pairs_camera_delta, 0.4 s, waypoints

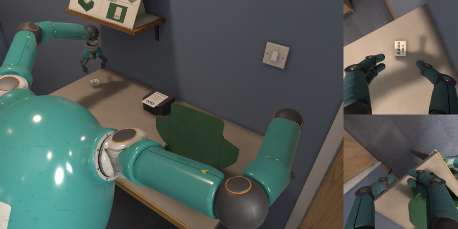R 282 205 862, -1 79 61, -97 13 -19, 28, tips 0 -23 146, 12 22 147, -12 22 146. L -412 -248 1548, -15 57 81, 92 -22 33, 68, tips 0 43 145, 12 -42 147, -12 -42 147. Base. Camera 871, 2 -79 -61

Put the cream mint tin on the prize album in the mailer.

R: position x=+0 y=-1 z=-1 rotation rx=+0.1 ry=+0.0 rz=+0.0 grip=+1 thumb thumb_x=+0 thumb_y=+0 thumb_z=+0 index index_x=+0 index_y=+0 index_z=+0 middle middle_x=+0 middle_y=+0 middle_z=+0 | L: position x=-17 y=+30 z=+66 rotation rx=+1.2 ry=-1.9 rz=-1.6 grip=-1 thumb thumb_x=+0 thumb_y=+1 thumb_z=+0 index index_x=+0 index_y=-1 index_z=+0 middle middle_x=+0 middle_y=+0 middle_z=+0 | base forward=+0 left=+0 turn_left=+0.0
